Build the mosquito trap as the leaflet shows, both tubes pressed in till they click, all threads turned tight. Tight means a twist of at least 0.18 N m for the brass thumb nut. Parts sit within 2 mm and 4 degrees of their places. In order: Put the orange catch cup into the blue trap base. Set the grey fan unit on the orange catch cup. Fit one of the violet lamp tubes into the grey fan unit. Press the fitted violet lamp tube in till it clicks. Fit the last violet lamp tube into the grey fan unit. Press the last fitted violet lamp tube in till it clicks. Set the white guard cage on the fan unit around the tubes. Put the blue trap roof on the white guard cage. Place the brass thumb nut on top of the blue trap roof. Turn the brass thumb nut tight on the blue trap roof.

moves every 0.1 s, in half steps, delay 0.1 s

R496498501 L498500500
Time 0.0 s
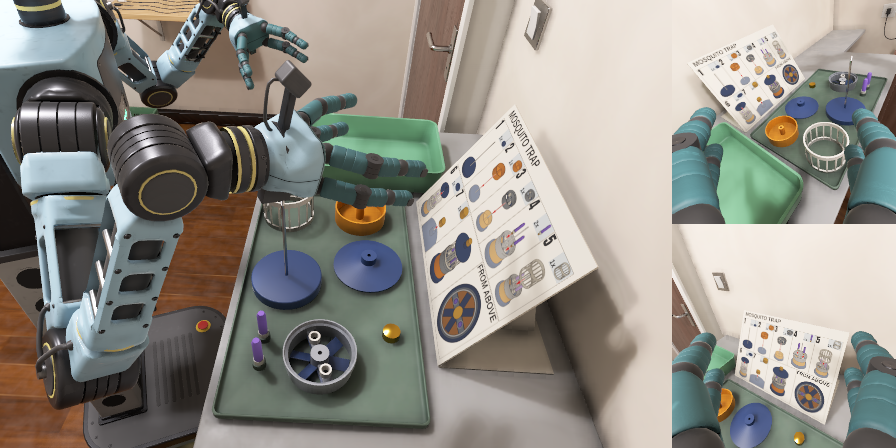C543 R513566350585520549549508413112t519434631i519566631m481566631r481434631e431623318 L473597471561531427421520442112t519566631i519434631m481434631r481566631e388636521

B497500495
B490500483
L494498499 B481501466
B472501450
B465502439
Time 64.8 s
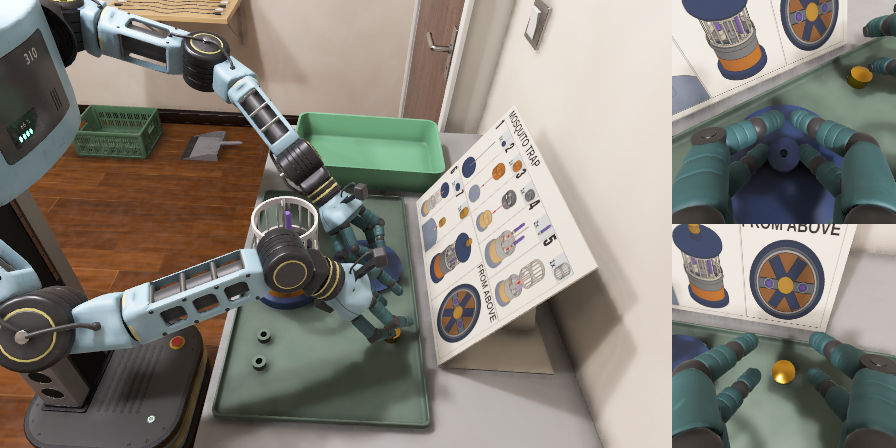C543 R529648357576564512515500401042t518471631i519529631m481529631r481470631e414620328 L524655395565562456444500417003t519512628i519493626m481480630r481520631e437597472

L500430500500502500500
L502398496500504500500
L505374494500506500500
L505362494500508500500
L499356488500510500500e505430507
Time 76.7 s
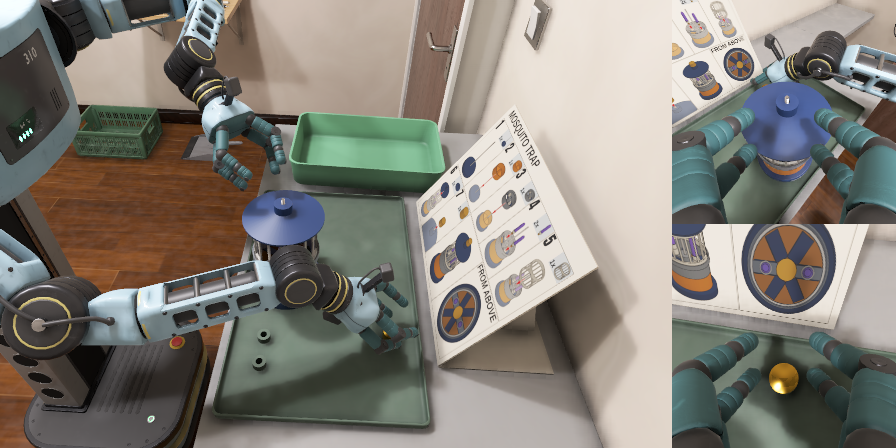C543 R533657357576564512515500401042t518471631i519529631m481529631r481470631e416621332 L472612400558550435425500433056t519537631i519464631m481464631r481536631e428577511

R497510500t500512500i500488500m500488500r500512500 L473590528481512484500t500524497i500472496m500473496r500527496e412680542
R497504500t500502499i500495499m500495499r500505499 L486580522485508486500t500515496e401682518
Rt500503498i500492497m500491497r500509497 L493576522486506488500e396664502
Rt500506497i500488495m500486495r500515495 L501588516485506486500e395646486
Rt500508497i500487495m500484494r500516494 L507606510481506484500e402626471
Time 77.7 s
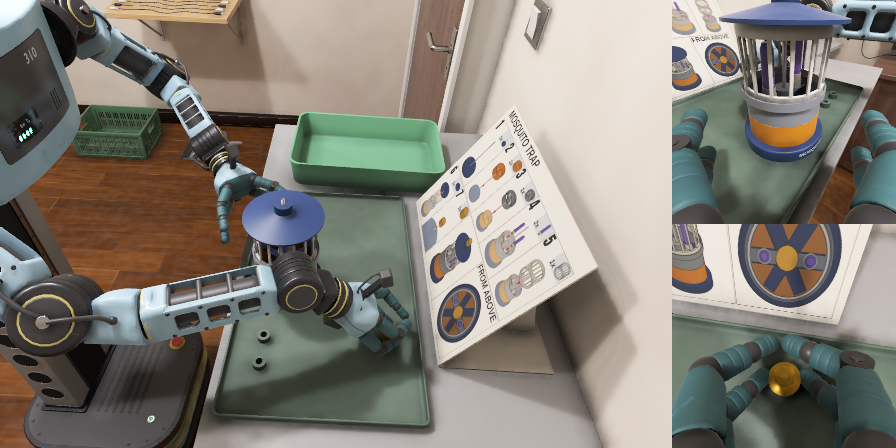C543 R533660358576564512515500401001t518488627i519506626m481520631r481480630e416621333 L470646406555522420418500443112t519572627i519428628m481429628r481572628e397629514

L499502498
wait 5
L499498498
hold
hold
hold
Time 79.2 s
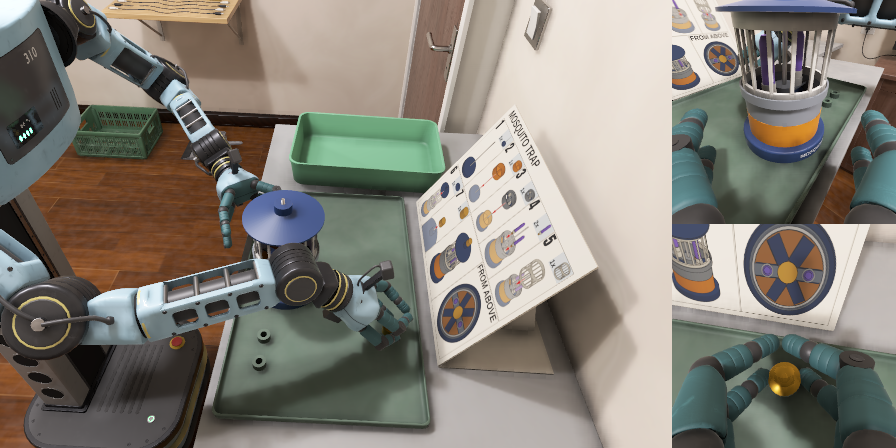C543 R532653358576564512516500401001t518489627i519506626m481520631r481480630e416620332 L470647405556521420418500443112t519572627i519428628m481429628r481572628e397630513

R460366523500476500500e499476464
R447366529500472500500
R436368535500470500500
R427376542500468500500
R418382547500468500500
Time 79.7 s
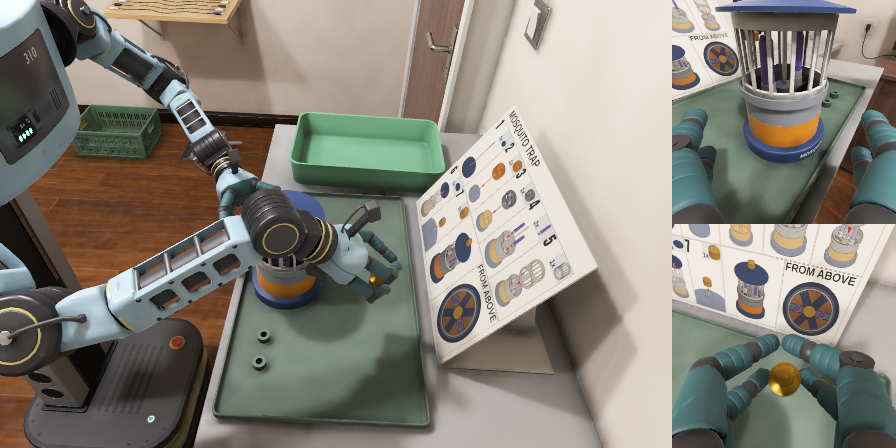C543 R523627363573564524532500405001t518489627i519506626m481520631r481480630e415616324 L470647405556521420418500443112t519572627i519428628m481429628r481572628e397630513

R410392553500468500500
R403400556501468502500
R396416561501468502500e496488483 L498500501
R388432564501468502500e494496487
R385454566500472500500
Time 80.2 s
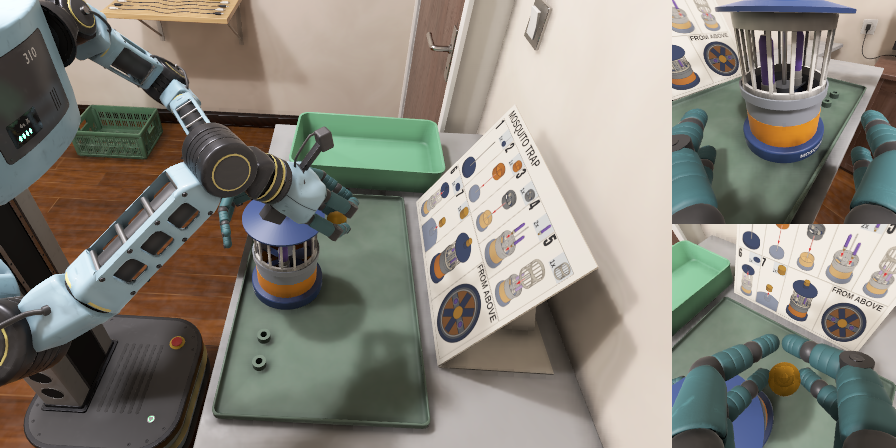C543 R505608375566564539551500414001t518489627i519506626m481520631r481480630e414611317 L470648405556521420418500443112t519572627i519428628m481429628r481572628e397630513

R388476566500478500500
R407498555500484500500
R433512540501490502500
R460514523
hold
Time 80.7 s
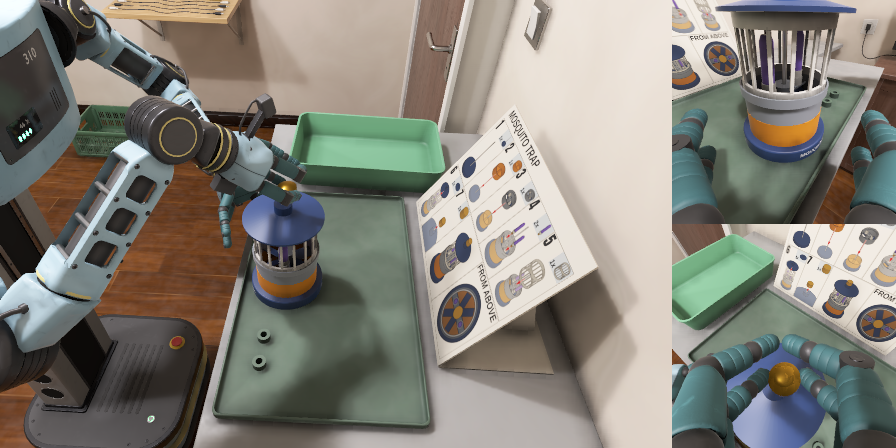C543 R487605386561564547561499421001t518489627i519506626m481520631r481480630e410613315 L470648405556521420418500443112t519572627i519428628m481429628r481572628e397630513

hold
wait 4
R498500501
R500502503
R500506503
R498510501
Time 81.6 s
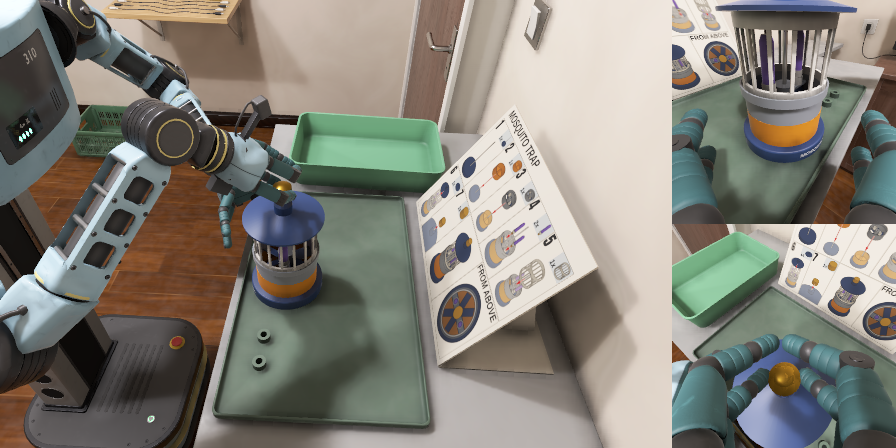C543 R486606387560564548562500422001t518489627i519506626m481520631r481480630e410614315 L470648405556521420418500443112t519572627i519428628m481429628r481572628e397630513

R497514500
R497516500
R496516501
R497514500
R497510500
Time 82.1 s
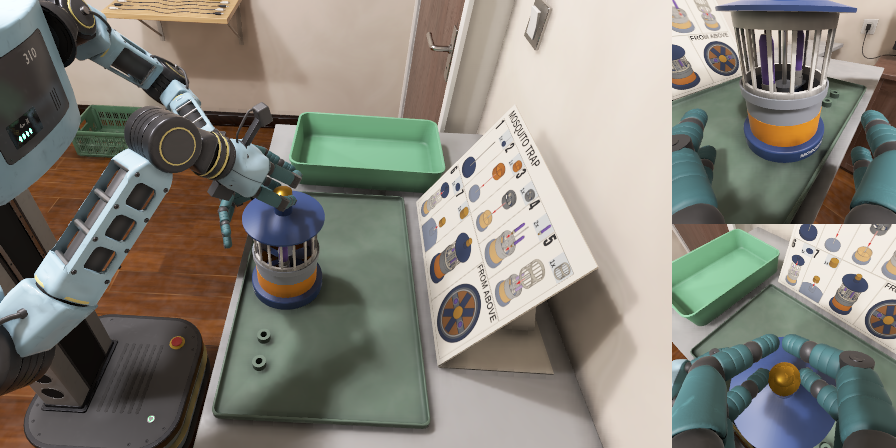C543 R486609387560564548562500422001t518489627i519506626m481520631r481480630e409615315 L470648405556521420418500443112t519572627i519428628m481429628r481572628e397630513

Rm500485495r500514495
R497500500t500495502i500506502m500491497r500509497
R498498501t500487503i500516504m500502500r500498500
Rt500482503i500523504m500509500r500490500
Ri500519503m500510501r500489501
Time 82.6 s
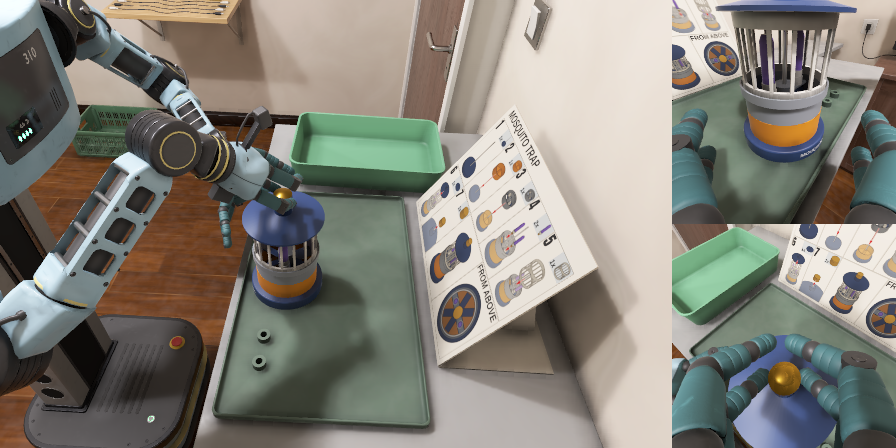C543 R486609387560564548562500422011t518484629i519511628m481521631r481479630e408616314 L470648405556521420418500443112t519572627i519428628m481429628r481572628e397630513

R497496500t500492501m500509501
Rm500504500r500496500
Ri500503500r500499500
hold
R497496500494494502500 L503500493
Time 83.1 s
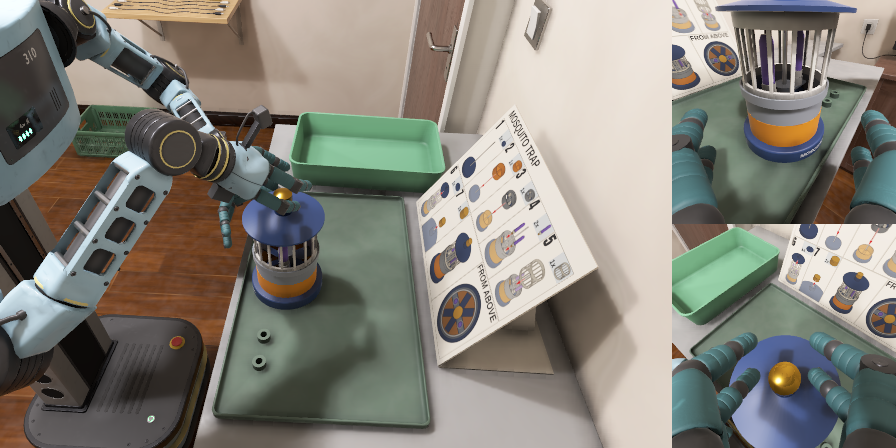C543 R485609387560564548562500422044t518470631i519530631m481530631r481469631e408615314 L470648405556521420418500443112t519572627i519428628m481429628r481572628e397630513

R497494500479488505500 L510504483
R497490500464476508500 L524510464e516522457
R497488500448462510500 L542518441e526534428
R497488500439450514500 L550520428e531536412
R498490497432442518500 L549520427e534528413
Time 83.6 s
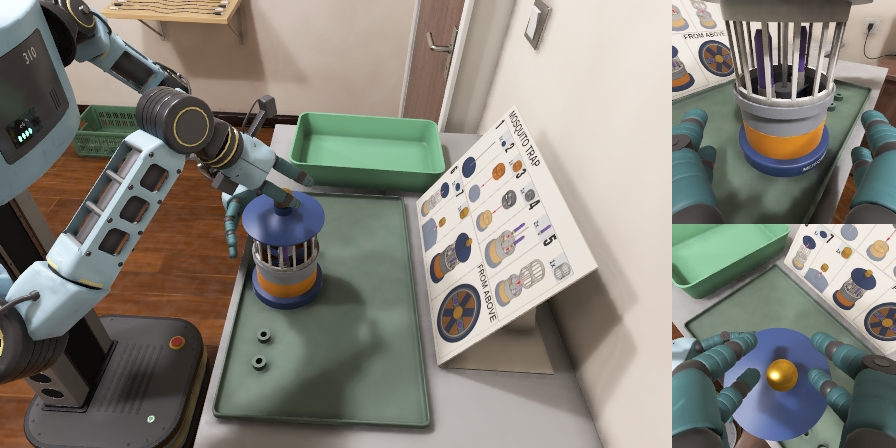C543 R485608387550576541573488433045t518470631i519531631m481530631r481469631e413610316 L475650399556521419418500443112t519572627i519428628m481429628r481572628e400633508

R496494498433438523500 L541516437e528520424
R494498499435434526500e556412556 L532512451e521514436
R494506502440432530500e548400552 L521506468
R496510501446430531500e538396547 L512502482
R496514498455428529500e529402545 Lt500489504i500514503m500511503r500488503
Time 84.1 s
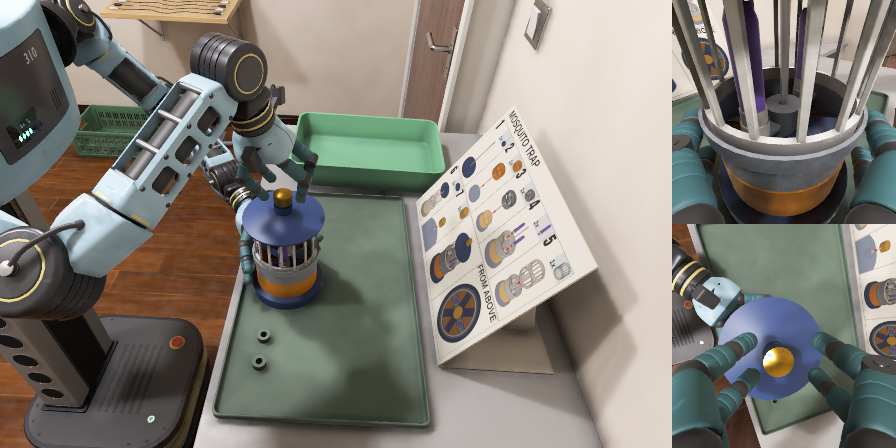C543 R484609387521596518596483479045t518470631i519531631m481530631r481469631e426594326 L482653388555521419418500443112t519572627i519428628m481429628r481572628e404637493

R498514497463428528500e520412547 L499500498e504496495
R498512497473428521500e512426538 L497502500t500490503e500502497
R498506497484430511500e507442524 Lt500495502i500506502m500507502r500494502
R499502498493434505500t500512500i500488500m500488500r500512500 Lt500489503i500514504m500515504r500486504
R499498498498446501500 Lt500483504i500526505m500526504r500475504
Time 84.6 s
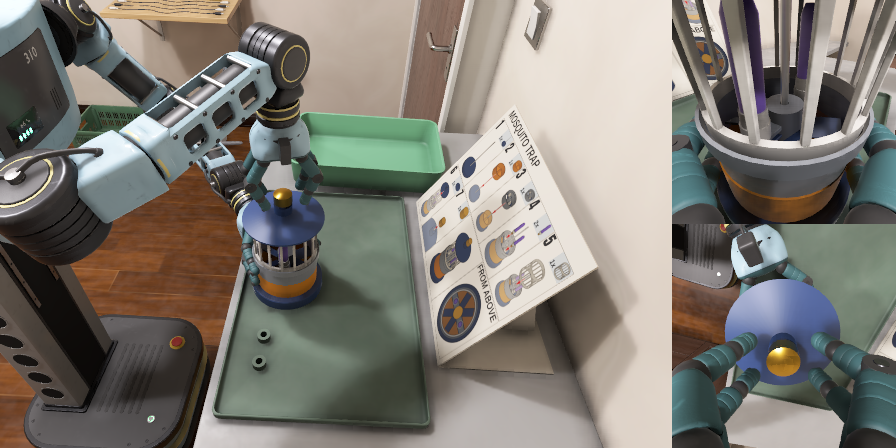C543 R484612386500600501595499531044t518470631i519531631m481530631r481470631e430577333 L483653387556521420418500443110t519563631i519437630m481439631r481561631e405637492

R499500498500460500500t500505500i500495500m500495500r500505500 Lt500481504i500530505m500529504r500472504
R497500500t500505498i500492498m500492498r500508498 L499502498
Rt500502500i500497500m500497500r500503500 Lr500472503
Rt500507498i500491498m500491498r500509498 L499504498
Rt500511497i500485495m500485495r500515495
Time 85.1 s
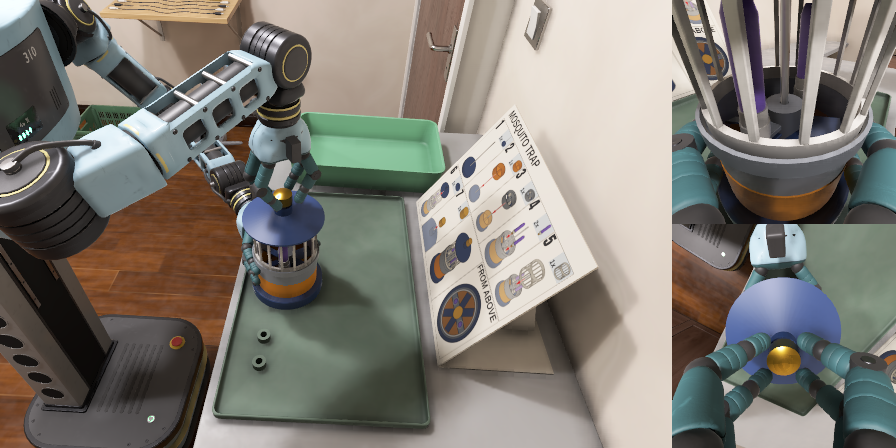C543 R484612386500600500586500551021t518482631i519519630m481518630r481482630e430575334 L483653387556520420418500443106t518561631i519439631m481440632r481560632e404637492

Rt500499501i500501501m500501501r500499501
hold
Rt500493502i500508503m500509503r500491503
Rt500504500i500498501m500498501r500502501
R500500500500498500500t500505500
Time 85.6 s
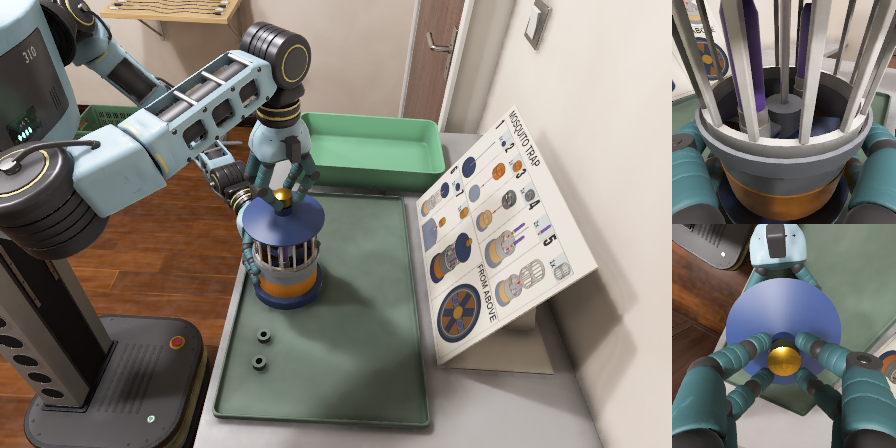C543 R484612386500600500586500551020t518482631i519518631m481518631r481482631e430575334 L483653387556520419418500443106t518561631i519439631m481440632r481560632e405637492

R500500500499494498500t500505500
R500500500499492498500t500505500i500495500m500495500r500505500
R500500500500498500500t500501500i500495500m500495500r500505500
R499500498500542500500i500495500m500495500r500505500
R499500498500592500500t500502499i500499499m500499499r500502499
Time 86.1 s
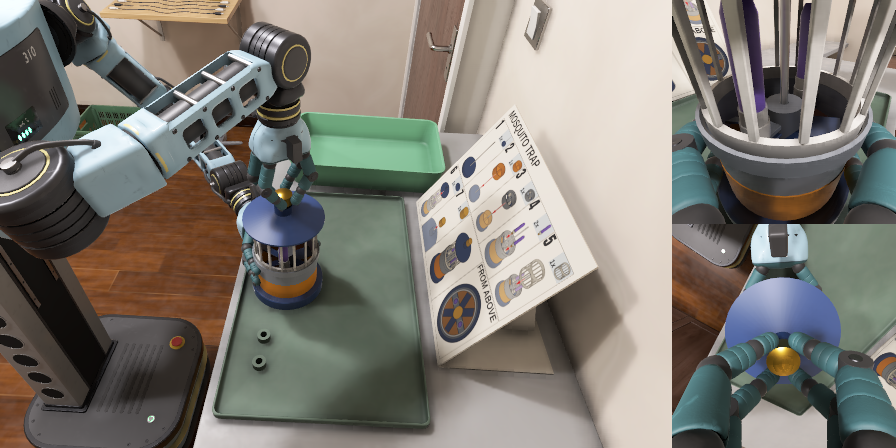C543 R484612386500600500585500552007t519488631i519511631m481511631r481488632e430575334 L483653387556520419418500443106t518561631i519439631m481440632r481560632e405637491

R497500500500632500500t500506498i500495497m500495497r500506497
R498500501500650500500t500508497i500493496m500492496r500508496
R498500501500656500500i500493497
R498498501500656500500
R498498501500658500500
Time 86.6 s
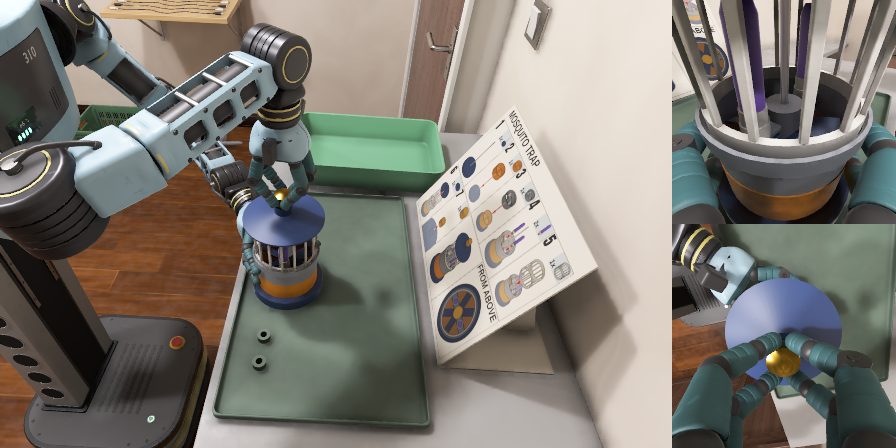C543 R484613386500600500594500465002t519491630i519509630m481509630r481491630e430575334 L483653387556520419418500443106t519561631i519439631m481440632r481560632e405637492

R498498501500658500500
R498498501500658500500
R498498501499658498500
R498498501499658498500
R498498501500658500500
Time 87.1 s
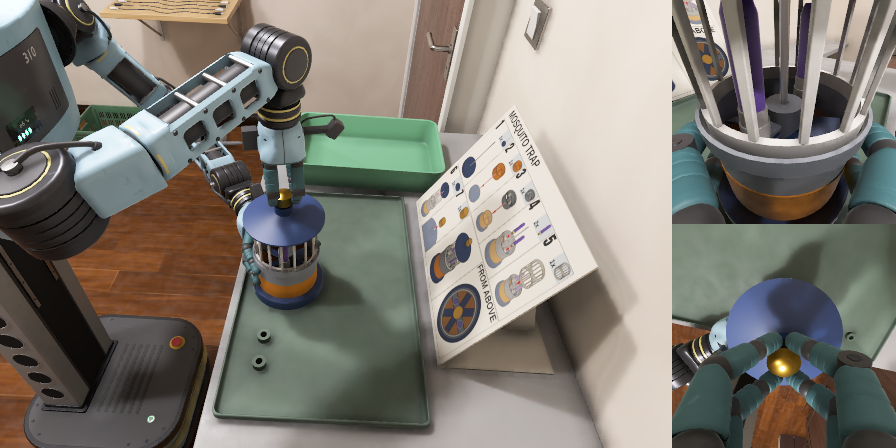C543 R484613386500600500511500401002t519491630i519509630m481509630r481491630e430575334 L483653387556520419418500443106t519561631i519439631m481440632r481560632e405637492

R500498500500658500500
R500498500500658500500
R498498501500658500500
R498498501500658500500
R497498500500658500500
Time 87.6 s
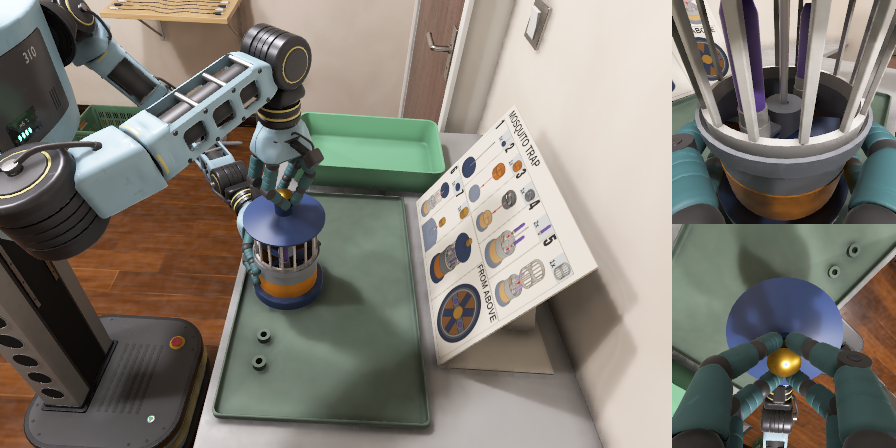C543 R484613386500600500416500445002t519491630i519509630m481509630r481492630e430575334 L483653387556520419418500443106t519561631i519439631m481440632r481560632e405637491

R497498500500658500500
R497498500498658501500
R498498501498658501500
R498498501500658500500
R498498501500656500500e500492503
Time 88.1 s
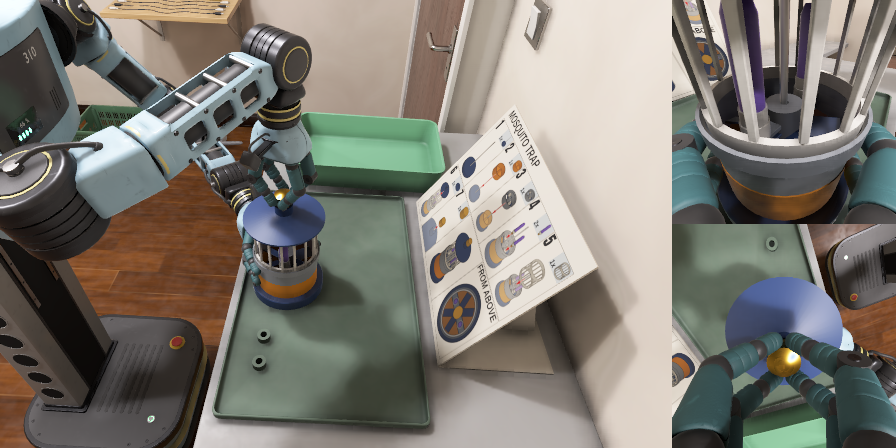C543 R484613386500600500413500550002t519491630i519509630m481509630r481492630e430575334 L483653387556520419418500443106t519561631i519439631m481440632r481560632e405637492

R497498500500656500500 Lt500484503i500528504m500529503r500471503
R497498500500658500500
R499498498500658500500t500501500i500498499m500497499r500502499
R497498500500650500500t500495500i500504500m500504500r500495500
R497498500500610500500t500491501i500509501m500509501r500491501
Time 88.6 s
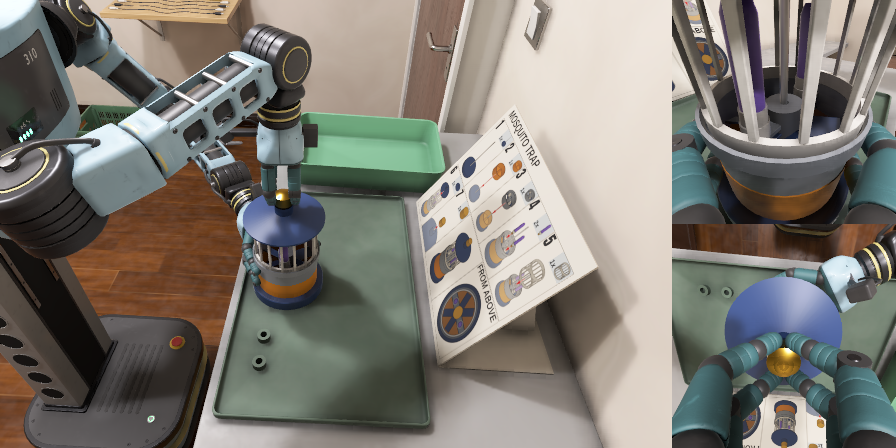C543 R484613386500600500504500600002t519491630i519509630m481509630r481491630e430574334 L483653387556520419418500443106t519561631i519439631m481440632r481559632e405638492

Rt499491501i500510501m500510501r500490501
Ri500508501m500508501r500492501
Ri500503500m500504500r500496500
R500500500500502500500m500501500r500499500
hold
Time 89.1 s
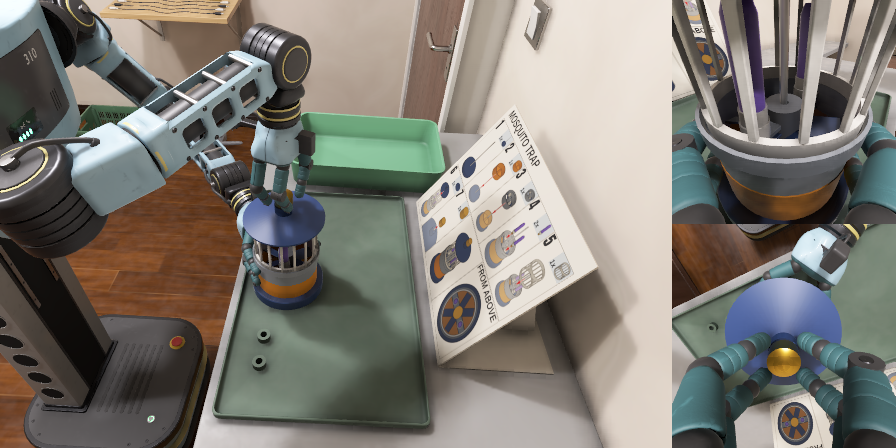C543 R484613386500600500541500591022t518481631i519519631m481519631r481481631e430574334 L483653387556520419418500443106t519561631i519439631m481440632r481559632e405638492

Rr500501500
hold
R497498500500474500500
R497498500500426500500
R497498500500384500500
R497500500500358500500
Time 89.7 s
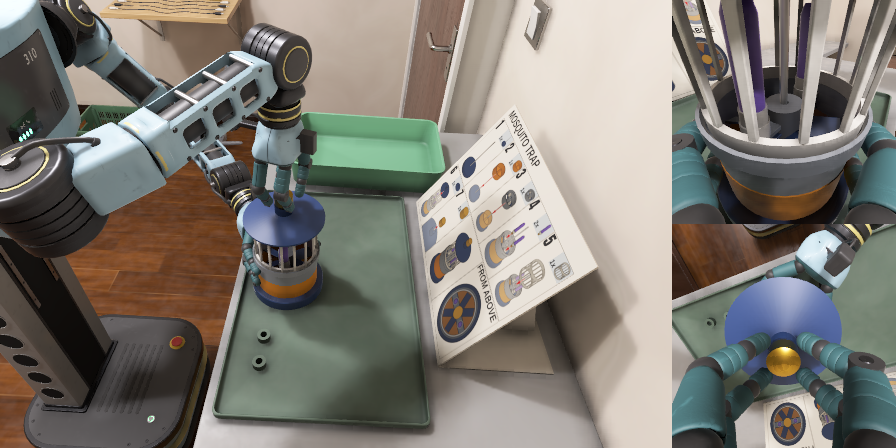C543 R484613386500600500529500596021t518481631i519519631m481519631r481481631e430574334 L483653387556520419418500443106t519561631i519439631m481440632r481559632e405638491

R497500500500348500500
R498500501500344500500
R498500501500342500500
R498500501500342500500
R499498498500342500500
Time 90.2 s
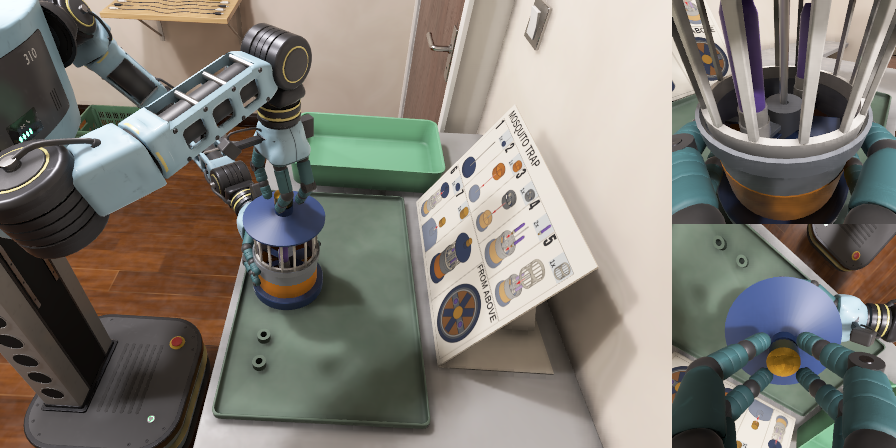C543 R484613386500600500432500574021t518481631i519519631m481519631r481482631e430574334 L483653387556520419418500443106t519561631i519439631m481440632r481559632e405638491

R499498498500342500500
R499498498500344500500
R498500501500344500500
R498500501500344500500
R497500500502342499500
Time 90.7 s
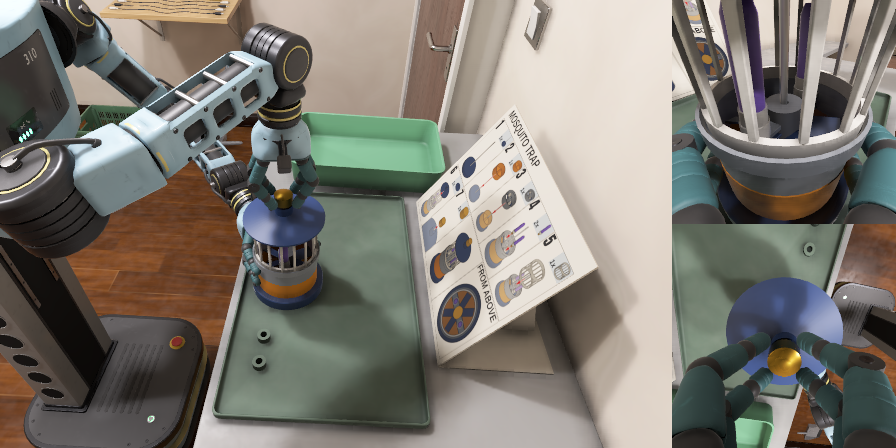C543 R484613386500600500404500473021t518481631i519519631m481519631r481482631e430574334 L483653387556520419418500443106t519561631i519439631m481440632r481559632e405638491

R497500500502342499500
R497498500500342500500
R497498500500342500500
R498498501500342500500
R498500501500344500500
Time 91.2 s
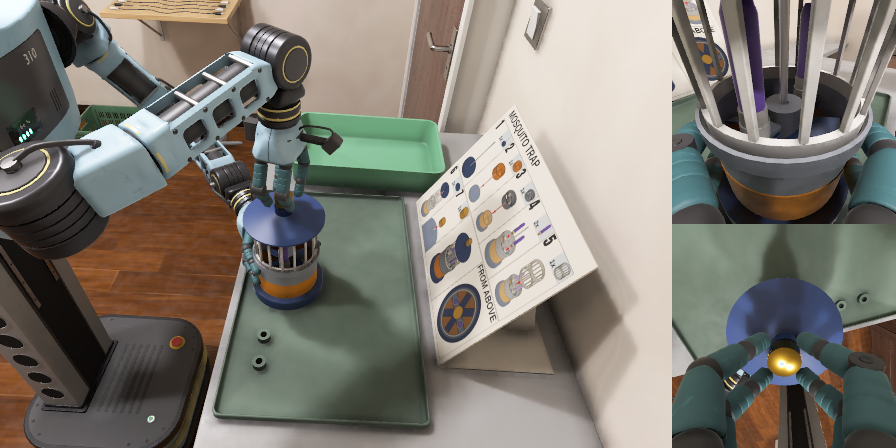C543 R484613386500600500480500402021t518481631i519519631m481519631r481482631e430574334 L483653387556520419418500443106t519561631i519439631m481440632r481559632e405638491

R499500498500344500500
R499500498500344500500
R499500498501342502500
R497500500501342502500t500506500i500496500m500495500r500505500
R498498501500342500500
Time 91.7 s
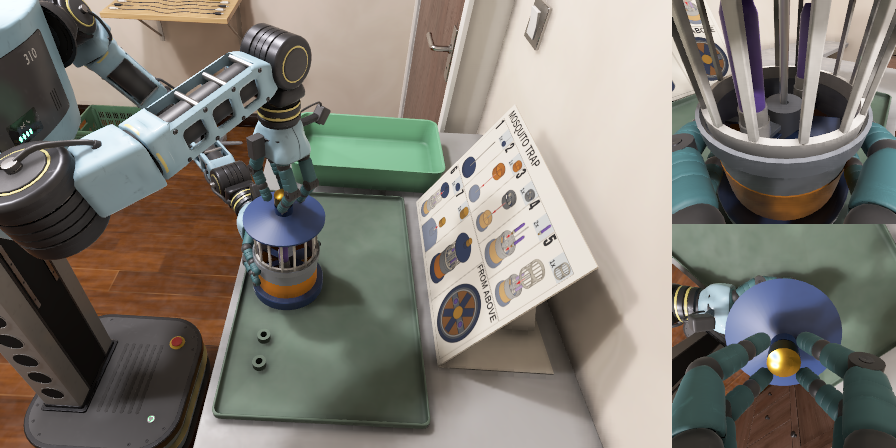C543 R484613386500600500578500437021t518481631i519519631m481519631r481482631e430575334 L483653387556520419418500443106t519561631i519439631m481440632r481559632e405638491

R498498501500342500500t500506500m500495500r500505500
R498498501500342500500t500506500i500496501m500495500r500505500
R497500500500396500500t500506500i500496501m500495500r500505500 Li499528504m499530503r499470503
R497500500500488500500t500506500i500495500m500495500r500501500
R499500498500576500500t500500499i500494500m500499500
